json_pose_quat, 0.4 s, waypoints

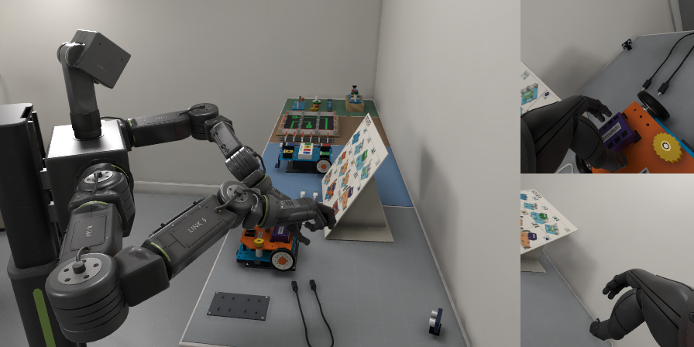R 467 -381 196, 55 -6 -83, 83 -9 56, 44, tips 13 11 104, 20 68 105, 6 68 105, -8 34 56, -17 33 50. L 484 -159 81, 2 -1 -100, -87 50 -2, 60, tips 13 -4 104, 23 -76 105, 6 -77 105, -8 -35 50, -18 -34 45. Base. Camera 90 -1062 645, 32 87 -38, 93 -36 -1
{"right": {"position": [0.467, -0.381, 0.196], "rotation": [0.217, 0.713, 0.638, 0.193], "gripper": 0.044, "thumb": [0.013, 0.011, 0.104], "index": [0.020, 0.068, 0.105], "middle": [0.006, 0.068, 0.105], "ring": [-0.008, 0.034, 0.056], "little": [-0.017, 0.033, 0.050]}, "left": {"position": [0.484, -0.159, 0.081], "rotation": [0.004, -0.501, 0.866, -0.008], "gripper": 0.060, "thumb": [0.013, -0.004, 0.104], "index": [0.023, -0.076, 0.105], "middle": [0.006, -0.077, 0.105], "ring": [-0.008, -0.035, 0.050], "little": [-0.018, -0.034, 0.045]}, "base": [0.000, 0.000, 0.000]}

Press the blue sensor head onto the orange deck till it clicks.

{"right": {"position": [0.492, -0.402, 0.183], "rotation": [0.242, 0.739, 0.599, 0.191], "gripper": 0.034, "thumb": [0.013, 0.016, 0.104], "index": [0.020, 0.063, 0.105], "middle": [0.005, 0.063, 0.105], "ring": [-0.009, 0.034, 0.055]}, "left": {"position": [0.484, -0.153, 0.105], "gripper": 0.058, "index": [0.021, -0.074, 0.105], "middle": [0.006, -0.075, 0.105], "ring": [-0.008, -0.035, 0.054], "little": [-0.018, -0.033, 0.049]}, "base": [0.000, 0.000, 0.001]}
